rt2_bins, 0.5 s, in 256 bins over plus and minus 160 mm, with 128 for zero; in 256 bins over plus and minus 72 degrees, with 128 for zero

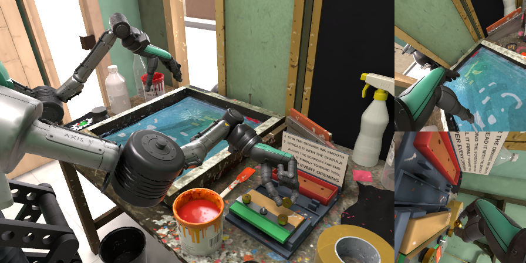R 563 -376 91, -43 -70 -57, 86 -52 -1, 7, tips 15 31 124, 15 62 125, 7 45 63, -10 43 56, -22 41 51. L 556 125 234, 0 0 -100, -100 0 0, 96, tips 15 12 123, 21 -106 124, 4 -106 125, -13 -107 122, -28 -104 102. Base. Camera 118 -705 597, 48 72 -51, 81 -58 -7

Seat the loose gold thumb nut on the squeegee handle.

0 130 130 125 117 134 126 255 128 128 128 128 128 128 128 128 128 128 128 128 128 128 128 128 128 128 128 128 128 0 128 128 128 128 128 128 128 128 128 128 128 128 128 128 128 128 128 128
